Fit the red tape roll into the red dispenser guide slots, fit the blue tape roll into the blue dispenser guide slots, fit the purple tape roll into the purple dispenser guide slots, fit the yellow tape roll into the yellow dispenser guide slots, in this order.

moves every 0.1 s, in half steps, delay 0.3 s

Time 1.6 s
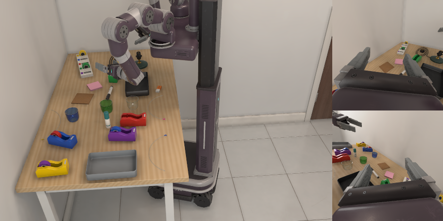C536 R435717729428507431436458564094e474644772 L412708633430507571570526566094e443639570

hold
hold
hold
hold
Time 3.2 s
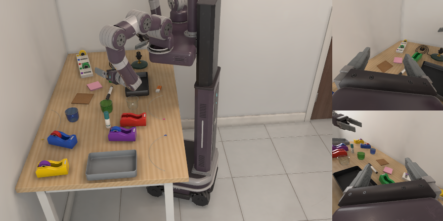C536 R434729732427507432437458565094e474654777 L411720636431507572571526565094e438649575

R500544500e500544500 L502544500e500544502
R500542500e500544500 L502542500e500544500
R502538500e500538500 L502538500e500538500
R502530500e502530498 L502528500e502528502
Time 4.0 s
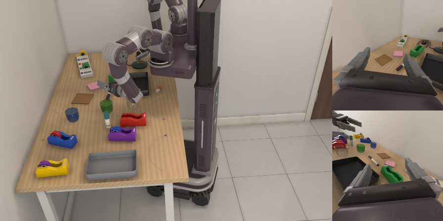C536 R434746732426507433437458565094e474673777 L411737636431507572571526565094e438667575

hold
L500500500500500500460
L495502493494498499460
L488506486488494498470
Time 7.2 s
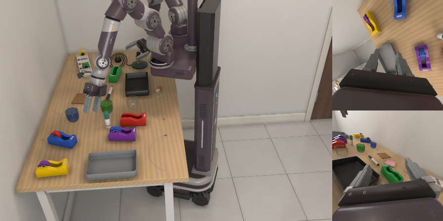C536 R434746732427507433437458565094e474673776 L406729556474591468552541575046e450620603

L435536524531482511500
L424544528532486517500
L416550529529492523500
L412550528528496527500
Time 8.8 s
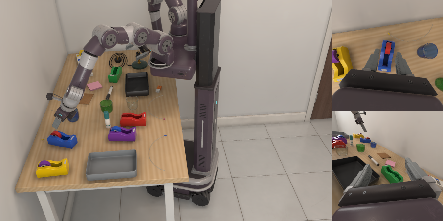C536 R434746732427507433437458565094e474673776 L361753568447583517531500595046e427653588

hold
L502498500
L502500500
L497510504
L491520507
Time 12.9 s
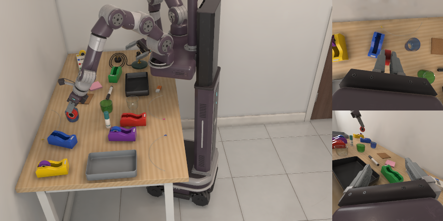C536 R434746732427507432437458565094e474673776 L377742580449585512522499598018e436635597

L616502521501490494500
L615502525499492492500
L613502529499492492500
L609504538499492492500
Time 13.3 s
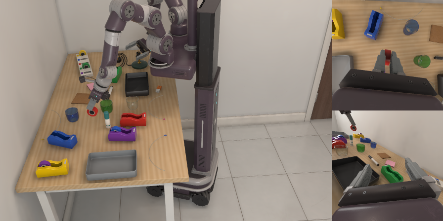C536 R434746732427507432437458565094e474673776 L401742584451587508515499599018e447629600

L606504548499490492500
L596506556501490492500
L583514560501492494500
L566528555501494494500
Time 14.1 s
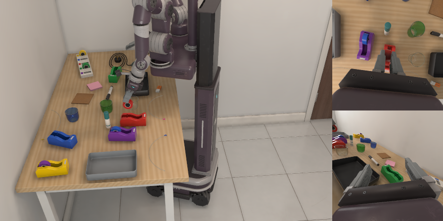C536 R434746732427507433437458565094e474673776 L439746602457590502503499600018e470624612

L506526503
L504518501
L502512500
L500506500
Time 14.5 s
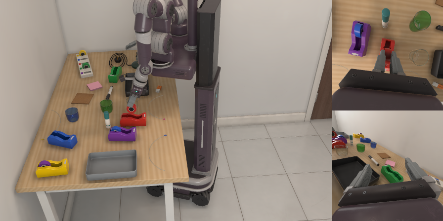C536 R434746732427507433437458565094e474673776 L442755605459591501500499600018e470632612

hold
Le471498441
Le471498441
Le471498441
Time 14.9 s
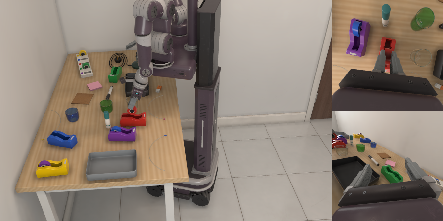C536 R434746732427507433437458565094e474673776 L442757605459591500500500600018e470635612

Le471498441
Le471498441
L500500498
Le470500438
hold
Le471498441
L500500500
L498500500
L486502500
L473504502500502500500e475504492
L475514502e470512483
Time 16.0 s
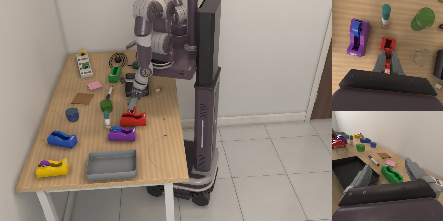C536 R434746732427507433437458565094e474673776 L442757605459591500500500600018e470635612

L486522500e477520478
L496522499e483522479
L500514498e489516482
L502510500e492510487
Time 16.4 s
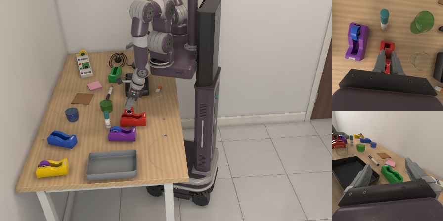C536 R434746732427507433437458565094e474673777 L438759605460592501501500600018e465637610

L502506500e497508493
Le498504498
hold
hold
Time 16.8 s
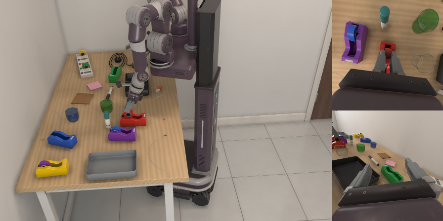C536 R434746732427507433437458565094e474673777 L437762605460591501501500600018e462640606

L492504501
L484510501
L488516500
L496518499
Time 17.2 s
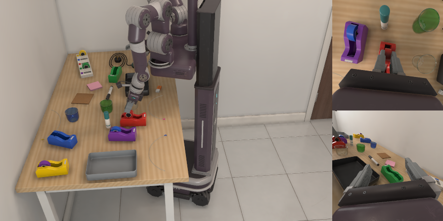C536 R434746732427507433437458565094e474673777 L438763605460591500501500600018e462641606

L502518500
L502514500
hold
L502502500
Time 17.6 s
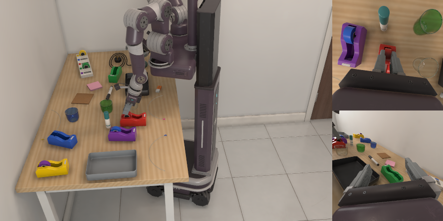C536 R434746732427507433437458565094e474673777 L435766605460592501501500600018e460644606

hold
hold
L502502500500502500528
hold
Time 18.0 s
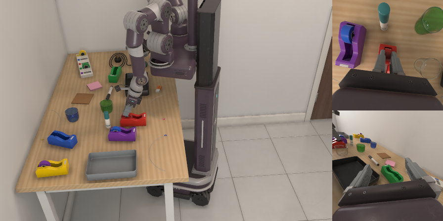C536 R434746732427507433437458565094e474673777 L435768605459591500501500600018e459646605

L500502500
hold
L500492500
L502482500
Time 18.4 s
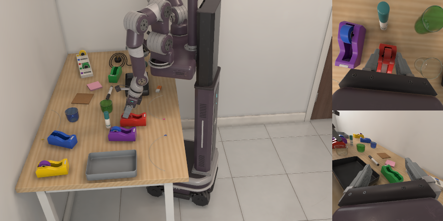C536 R434746732427507433437458565094e474673777 L435768605459591500502500600046e460646605

L502466500
L500448498
L499442482502500502500
L498444451501502506500
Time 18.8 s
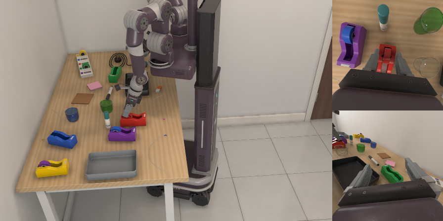C536 R434746732427507433437458565094e474673777 L435766605459591500502500600046e460645606

L496458426500504510500
L493478418502504511500
L495492422502504511500
L497498433501504508500
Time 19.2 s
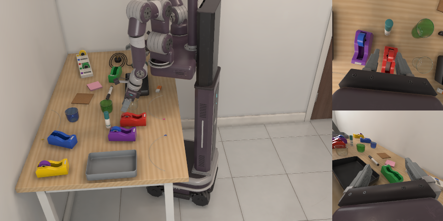C536 R434746732427507432437458565094e474673777 L435754599457590501503500600046e464634606

L499500445499502506500
L499500459499502504500
L499500469499500504500
L500500476
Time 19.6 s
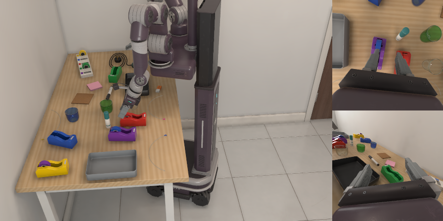C536 R434746732427507432437458565094e474673777 L433753584450587504506499600046e466634594

L499500482
L500500488
hold
L500498498
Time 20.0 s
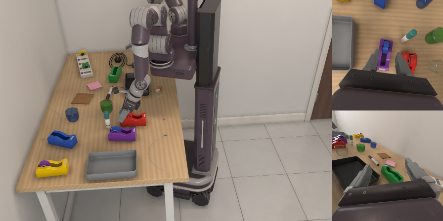C536 R434746732427507433437458565094e474673777 L433753577449586504506499600046e468636589

hold
hold
L494508501
L486520502
L475536502498502500500
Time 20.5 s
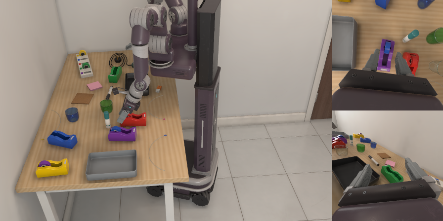C536 R434746732427507433437458565094e474673777 L433753576449586504506499600046e468636588

L469544503
L469546505
L473540504
L479532503
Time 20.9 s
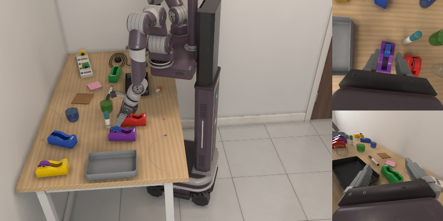C536 R434746732427507433437458565094e474673777 L429759577449586504507500600046e465640587

L488520502
L496510501
hold
hold
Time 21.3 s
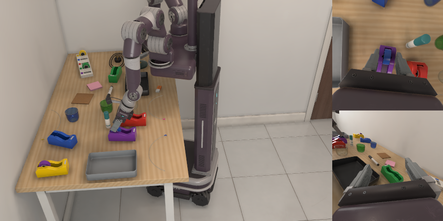C536 R434746732427507433437458565094e474673777 L423767577449586504507500600046e459648585

hold
L500498500500500500460
L500498500500500500460
L502498502500500500475
hold
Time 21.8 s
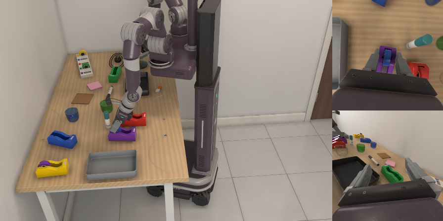C536 R434746732427507433437458565094e474673777 L423768577449586503507500600046e458650585

L502492500
L500482500
L500464500
L500446500
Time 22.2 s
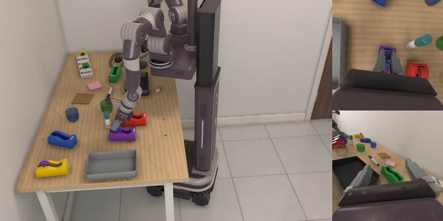C536 R434746732427507433437458565094e474673777 L423768577449586503507500600018e458650585

L500426502500502500500
L495408503502506502500
L476410500501510504500
L446426495501510506500
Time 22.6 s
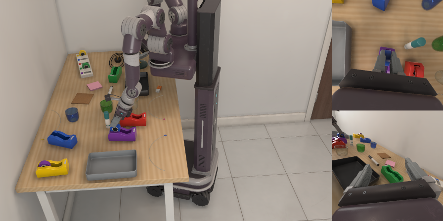C536 R434746732427507433437458565094e474673777 L423761577449586503507500600018e459643588

L416452492503510507500
L400476492503510507500
L392492488501510506500
L392496488501510508500
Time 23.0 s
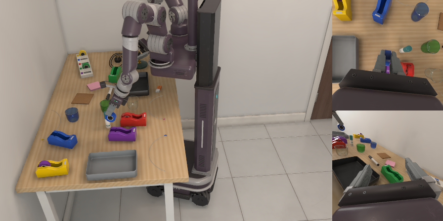C536 R434746732427507433437458565094e474673777 L418744577448585506512501599018e460630594

L392496488501510508500
L394494489501510508500
L392494488501510508500
L392494488501508508500
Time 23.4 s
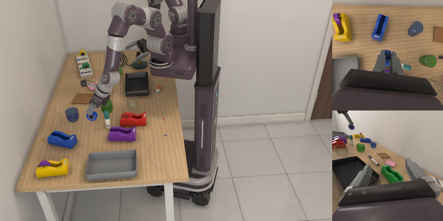C536 R434746732427507433437458565094e474673777 L396741574446583511519499598018e449632593

L400502490501508508500
L412512492499508506500
L432526493499508506500
L456540495499506506500
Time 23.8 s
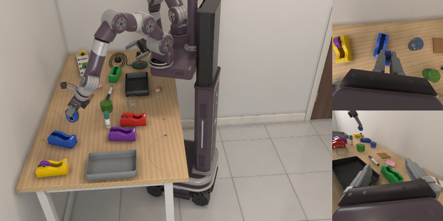C536 R434746732426507433437458565094e474673777 L373741572443581516526499597018e437639592

L478546496501504506500
L492540499
L498532498500502502500
L502524500
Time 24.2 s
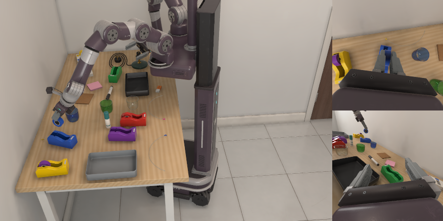C536 R434746732427507433437458565094e474673777 L358747571442579520532500595018e429651590

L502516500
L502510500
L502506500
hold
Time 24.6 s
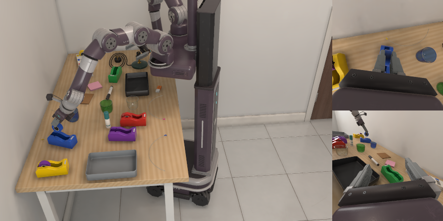C536 R434746732427507433437458565094e474673777 L357755570441578521534500594018e427658588

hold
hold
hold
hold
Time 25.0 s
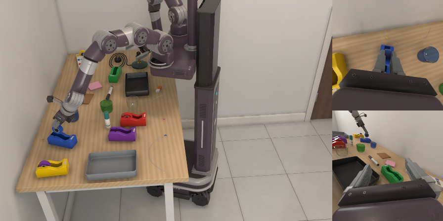C536 R434746732427507433437458565094e474673777 L357757570441578521533500594018e426659588

L504496503
hold
L504496503
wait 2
L491506505500498502500
L485514508
L487520506
